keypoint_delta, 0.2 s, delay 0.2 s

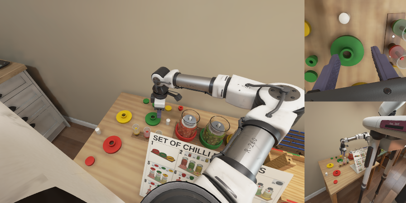R 39 546 446, 1 100 0, -12 0 -99, 53. Base. Camera 671, 0 73 69, 100 0 0

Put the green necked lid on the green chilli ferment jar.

R466561531499499502499500502 B500500500
